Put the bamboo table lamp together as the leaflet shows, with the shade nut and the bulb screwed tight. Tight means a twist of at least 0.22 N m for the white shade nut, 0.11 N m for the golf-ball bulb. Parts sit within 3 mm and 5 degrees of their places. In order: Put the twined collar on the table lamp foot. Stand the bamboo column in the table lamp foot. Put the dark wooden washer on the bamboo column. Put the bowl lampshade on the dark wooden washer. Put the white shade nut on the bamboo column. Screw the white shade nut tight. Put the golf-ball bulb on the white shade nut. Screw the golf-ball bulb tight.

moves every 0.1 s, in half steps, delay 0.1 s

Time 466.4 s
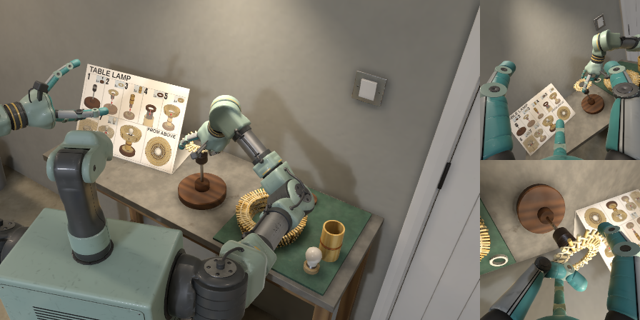C538 R478707530477585547462447576101t500528599i565535648m435535648e533691456 L408643494576507565565500424142t500582647i571459647m429459647e309682450

hold
hold
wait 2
R504498496
hold
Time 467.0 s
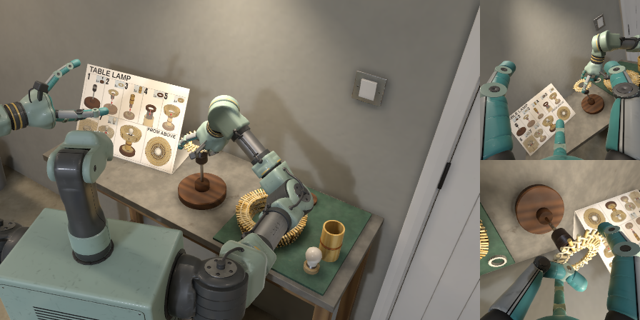C538 R477707530476585547462447576101t500528599i565535648m435535648e532692456 L408643494576507565565500424142t500582647i571459647m429459647e309682450

R504496496
hold
hold
hold
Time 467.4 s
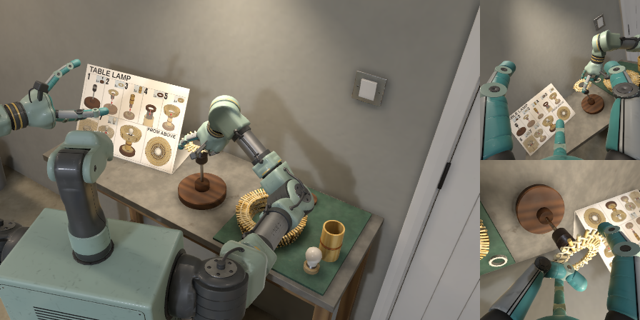C538 R477707530476585547462447576101t500528600i565535648m435535648e533692456 L408643494576507565565500424142t500582647i571459647m429459647e309682450

hold
R501512499504500502500
R500526500508500503500
R500538500
R500542500507502502500
R500540500504502502500
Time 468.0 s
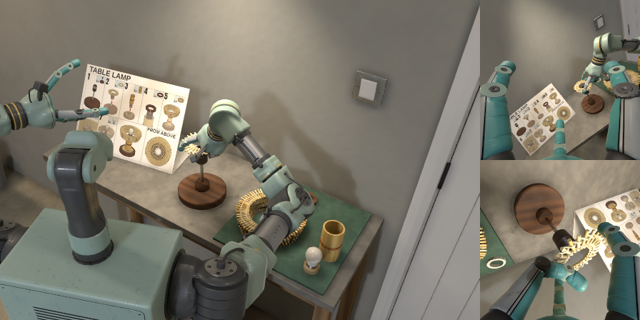C538 R477710530476584549463445575101t500528599i565535648m435535648e533695455 L408643494576507565565500424142t500582647i571459647m429459647e309682450

R500544497
R500560497501500501500e492554485
R503580497e490566480
R503602497
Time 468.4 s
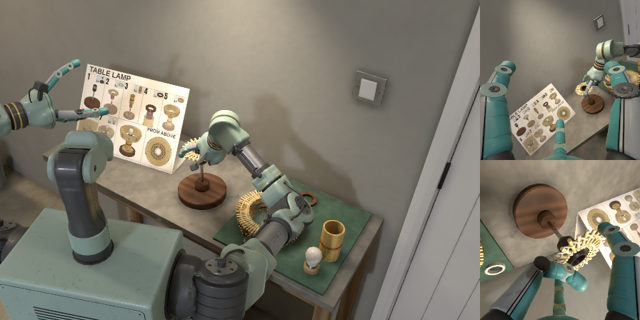C538 R477717530476583551463444574101t500528599i565535648m435535648e533701453 L408643494576507565565500424142t500582647i571459647m429459647e309682450

R501614499
R500620497
R500618497
R502600496
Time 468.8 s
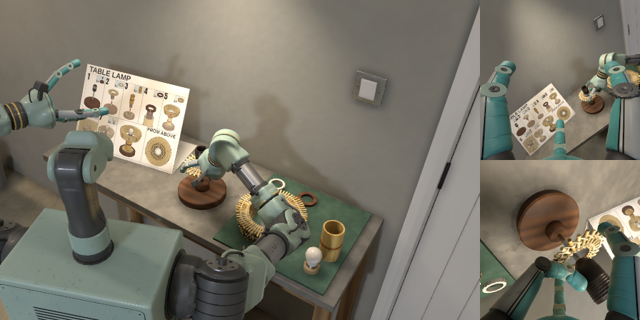C538 R477733531475583551464444574101t500528600i565535648m435535648e531712449 L408643494576507565565500424142t500582647i571459647m429459647e309682450

R502578496
R502558496
R502544496
R500536497
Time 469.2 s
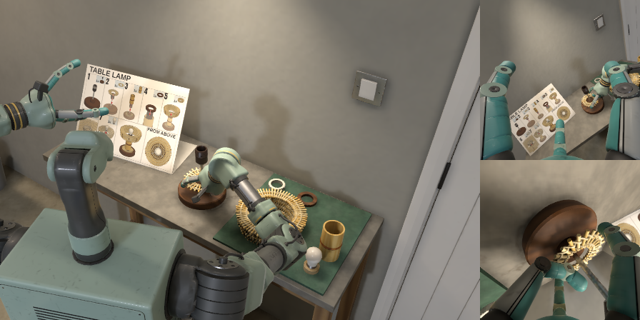C538 R477747531475582551464443574101t500528599i565535648m435535648e530720445 L408643494576507565565500424142t500582647i571459647m429459647e309682450

R501538499t500497500
Rt500498498
R501508499t500499499
Rt500500499i489499502
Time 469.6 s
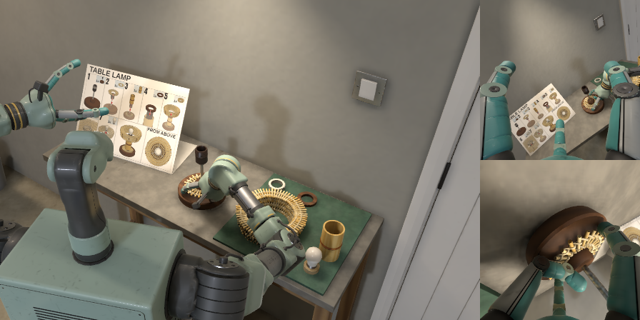C538 R477753530475582551463443574100t500526598i565534648m435534648e529723444 L408643494576507565565500424142t500582647i571459647m429459647e309682450

Rt500501501
Rt500501502
hold
Rt500500498i503502500m497502500
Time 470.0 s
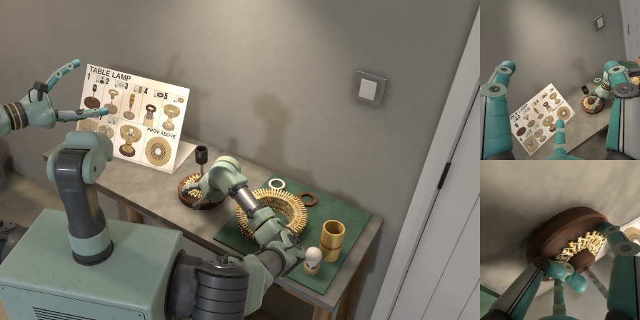C538 R477753530475582551464443574100t500527599i565534648m435535648e529723443 L408643493576507565565500424142t500582647i571459647m429459647e309682450

Rt500499497i501500501m499500501
Ri499499502m501499502
Ri498499502m501499502
Ri499500501m500500501
Ri502502500m497503499
Rt500500501i505504499m492506497
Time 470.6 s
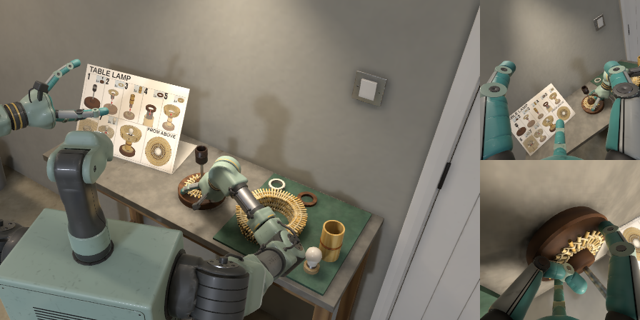C538 R477753530475582551464443574103t500526596i567535649m433535649e529723443 L408643494576507565565500424142t500582647i571459647m429459647e309682450

Ri508505496m489508494
Rt500501502i511505495m495503497
Ri504502498m500499500
Ri499499500m502498501
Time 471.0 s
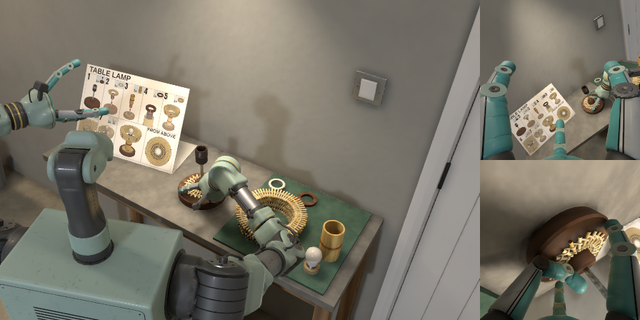C538 R477753531475582551464443574115t500527597i573539647m424542646e529723443 L408643494576507565565500424142t500582647i571459647m429459647e309682450

Rt500500501i496499501m502499501
Rm502500500
Rt500498499i499501500
Rt500496502
R502496496t500494504
R508488488t500494504
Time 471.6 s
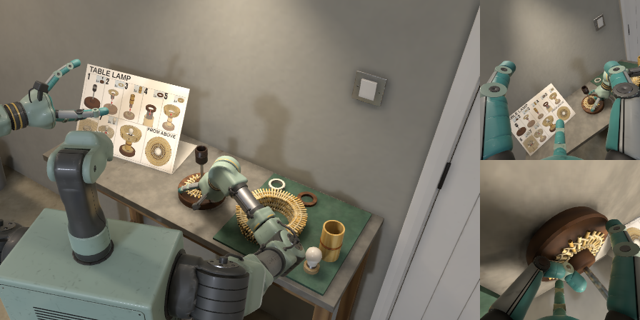C538 R477753531475582551463443574113t500526598i574541646m427540646e529723443 L408643494576507565565500424142t500582647i571459647m429459647e309682450

R518478475t500495501
R540458452503502500500t500499497
R563438429506504503500t500504494m500501500
R588428406508506503500t500506496i500501500
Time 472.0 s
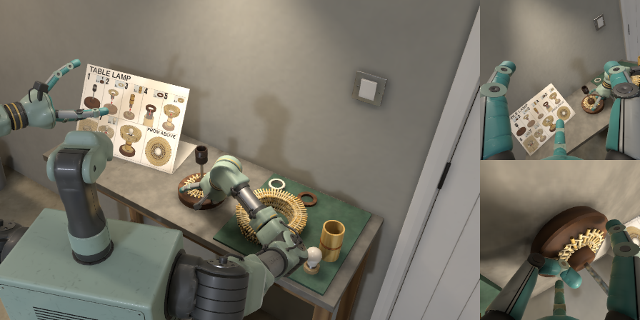C538 R479751528475582551464443574109t500520600i574541646m427540646e532722442 L408643494576507565565500424142t500582647i571459647m429459647e309682450

R605426393510508505500t500505499m500501500e614486412
R618432386511508506500t500503503
R626438382512510508500t500502504
R631444383514510506500t500501502
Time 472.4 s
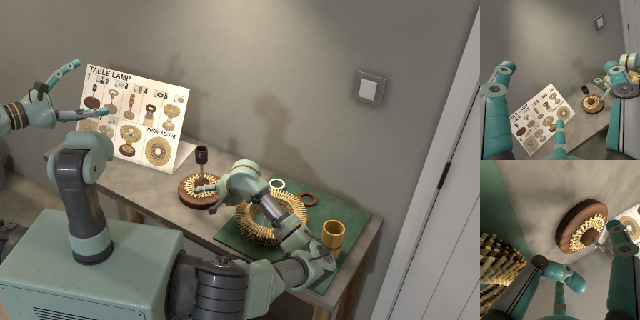C538 R493740514476579556468439572114t500526598i574542646m427542646e548720430 L408643493576507565565500424142t500582647i571459647m429459647e309682450

R634448383515512508500t500500498
R638454384517512506500e602456328
R638458384517512506500t500499498
R638462387517512506500
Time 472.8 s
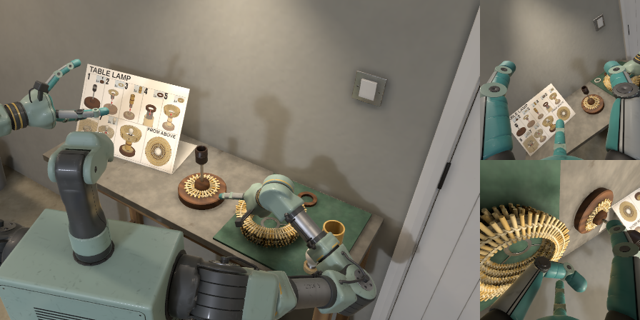C538 R513733497476574563475432569115t500527598i574542646m427542646e566715408 L408642494576507565565500424142t500582647i571459647m429459647e309682450

R634464391518512505500
R619468405514510503500
R603472420513508502500e542330359
R586476434511506501500t500501501
